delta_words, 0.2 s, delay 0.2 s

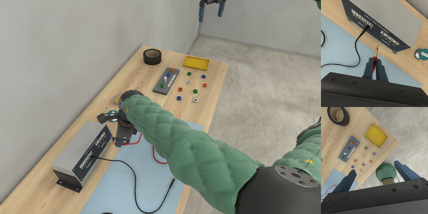R 249 456 1089, 0 100 0, 85 0 52, 110. L -147 686 507, -31 95 0, -2 0 100, 10. Camera 795, 1 70 71, 100 -1 0

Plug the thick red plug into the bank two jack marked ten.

R right 0 tipaway 0 L left 11 down 1 near 3 cw 17 tipright 3 close 10
